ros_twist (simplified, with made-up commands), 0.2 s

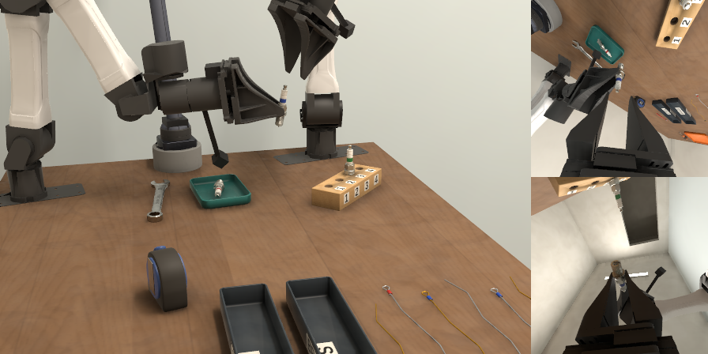R 264 117 960, 39 92 9, -92 38 9, 18. L 273 153 1029, 5 -55 -83, 91 36 -19, 34. Camera 1345 -323 1234, -88 34 -32, 37 93 -3

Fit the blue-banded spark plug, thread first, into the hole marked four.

right_twist: {linear: {x: 0.000, y: 0.000, z: 0.000}, angular: {x: 0.00, y: 0.00, z: 0.00}}
right_gripper: {position: 0.008}
left_twist: {linear: {x: 0.003, y: -0.014, z: -0.002}, angular: {x: -0.02, y: -0.03, z: -0.01}}
left_gripper: {position: 0.034}
